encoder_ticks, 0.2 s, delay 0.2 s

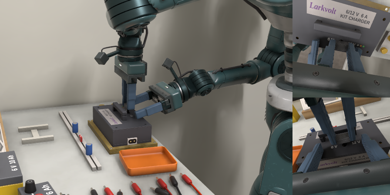R joints 5 8 -57 93 -31 -19 41, 397 132 72, 69 67 -27, 70 -72 0, 80. L joints 70 38 -97 104 -110 75 -66, 410 137 87, 1 -1 -100, 70 -71 1, 25. Torso joints 508. Base. Camera -40 1138 451, 35 -89 -30, -93 -38 3
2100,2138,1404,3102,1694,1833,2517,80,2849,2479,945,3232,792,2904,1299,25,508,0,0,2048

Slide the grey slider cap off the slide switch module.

2119,2159,1378,3141,1734,1773,2500,80,2843,2477,942,3224,787,2898,1295,35,507,0,0,2048
